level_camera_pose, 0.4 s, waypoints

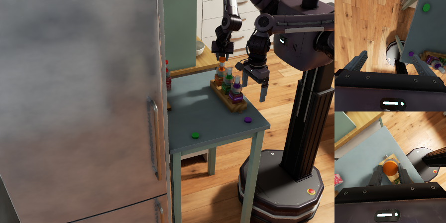R 263 991 1763, 8 89 44, 98 0 -20, 36. L 322 864 1261, 0 100 0, -42 0 91, 110. Base. Camera 2058, -2 60 80, 100 3 0
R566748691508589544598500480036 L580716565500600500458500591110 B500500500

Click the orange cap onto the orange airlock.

R566748692504597523598500480000
